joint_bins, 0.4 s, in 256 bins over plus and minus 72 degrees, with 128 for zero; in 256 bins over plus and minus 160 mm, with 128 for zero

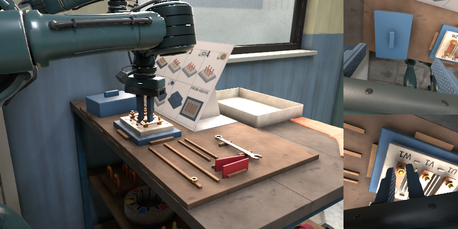R joints 94 9 -101 86 -85 80 -135, 448 24 81, 0 0 -100, -52 85 0, 19. L joints 108 52 -89 83 -81 106 -147, 498 321 266, 0 0 -100, 0 -100 0, 110. Torso joints 386. Base. Camera 79 -711 355, 50 81 -31, 85 -53 0

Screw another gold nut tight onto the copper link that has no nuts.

128 128 128 128 128 128 126 18 128 128 128 128 128 128 128 255 128 128 128 128
